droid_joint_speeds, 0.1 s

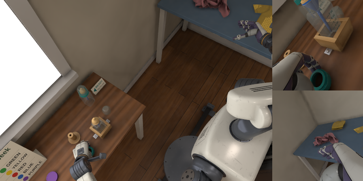R joints -42 29 100 141 -107 76 -100, 250 -549 288, 86 17 -48, 19 -98 0, 96, tips 15 -12 123, 21 106 124, 4 106 125, -13 107 122, -28 104 102. L joints 32 67 -35 97 78 -55 -13, 551 380 17, 0 0 -100, -87 49 0, 50, tips 15 -14 124, 24 -80 126, 6 -79 126, -10 -40 66, -21 -39 59. Torso joints 606. Base. Camera 214 330 1083, 29 -33 -90, -80 -60 -5

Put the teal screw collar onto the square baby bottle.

[0.00, 0.00, 0.00, 0.00, 0.00, 0.00, 0.00, 0.00, 0.000, 0.000, 0.000, 0.000, 0.000, 0.000, 0.000, 0.000, 0.000, 0.000, 0.000, 0.000, 0.000, 0.000, 0.000, 0.00, 0.00, 0.00, 0.00, 0.00, 0.00, 0.00, 0.52, 0.000, 0.046, 0.000, 0.000, 0.021, 0.000, 0.000, -0.031, 0.001, 0.000, 0.000, 0.000, 0.000, 0.000, 0.000, 0.000, 0.000, 0.000, 0.00]
